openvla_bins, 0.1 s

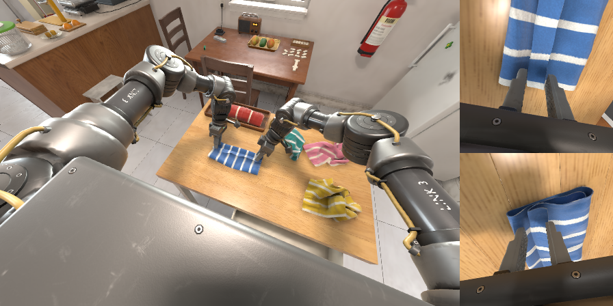R 139 16 752, -34 60 73, -33 65 -69, 26. L -64 -45 790, -12 76 64, -35 57 -74, 26. Base. Camera 1519, 0 -54 -84

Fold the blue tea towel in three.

129 124 127 133 130 127 70 130 124 127 131 129 128 70 128 128 128
